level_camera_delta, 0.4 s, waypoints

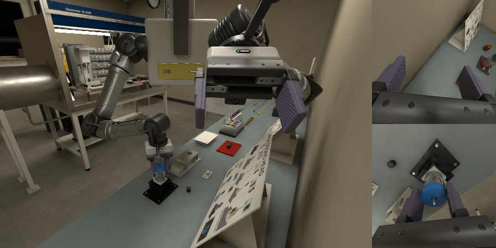R -98 419 560, 0 100 -1, -95 -1 -30, 43. L 70 70 193, -9 51 -85, -99 0 11, 94. Base. Camera 1394, 0 39 92, 100 -1 0

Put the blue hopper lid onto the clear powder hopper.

R501502500500501499511 L500500500 B500500500
